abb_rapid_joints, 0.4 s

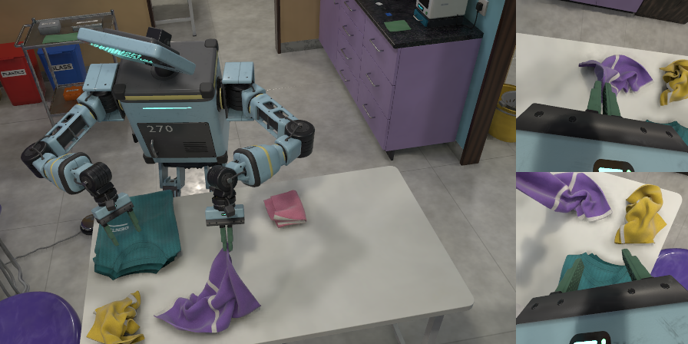R joints 94 32 -70 98 72 -78 19, 557 -84 1025, 30 32 -90, 70 -71 -2, 70. L joints 106 43 -85 95 65 -79 59, 615 241 1039, 47 4 -88, 9 -100 0, 5. Torso joints 469. Base. Camera 1591 427 2172, -76 -6 -65, -5 100 -5
T_ROB_R: MoveAbsJ [94.1,32.0,-70.2,98.1,72.4,-78.1,18.6], vmax, fine, tool0;
T_ROB_R: g_MoveTo 70.1;
T_ROB_L: MoveAbsJ [106.5,42.7,-84.9,95.1,64.7,-78.8,59.2], vmax, fine, tool0;
T_ROB_L: g_MoveTo 5.3;
Set_torso [468.6];
Set_base [0.0,0.0,0.0];

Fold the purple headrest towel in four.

T_ROB_R: MoveAbsJ [91.5,38.3,-68.2,104.3,76.3,-69.5,6.4], vmax, fine, tool0;
T_ROB_R: g_MoveTo 64.0;
T_ROB_L: MoveAbsJ [112.5,46.4,-83.2,103.2,67.8,-82.5,58.8], vmax, fine, tool0;
T_ROB_L: g_MoveTo 6.6;
Set_torso [469.6];
Set_base [-0.2,0.0,0.0];
